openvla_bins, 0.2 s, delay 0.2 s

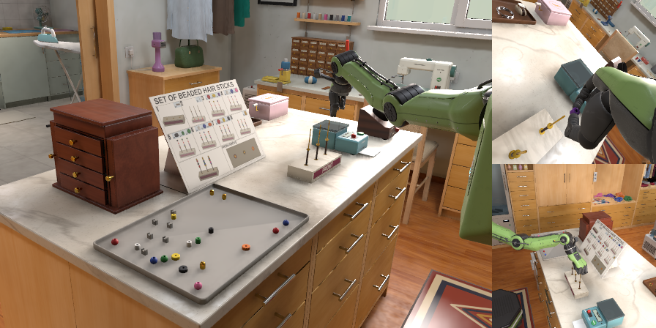R 294 -158 1490, -4 93 36, 16 -34 92, 2, tips 18 34 106, 18 57 108, 6 45 64, -10 42 58. Base. Camera 551, 4 -93 -36

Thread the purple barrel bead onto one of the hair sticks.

125 130 128 128 126 128 0 128 128 128 128 128 128 128 128 128 128 128 128 128 128 128
